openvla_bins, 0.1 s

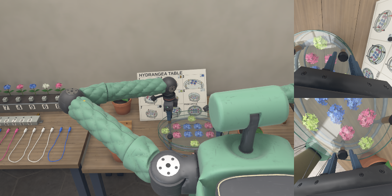R 369 185 1446, 7 80 59, 44 -56 70, 37. L 127 100 1590, 7 80 59, 19 -59 78, 37. Camera 1168, -7 -80 -59

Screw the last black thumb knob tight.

128 128 128 128 127 127 0 128 128 128 129 127 127 1
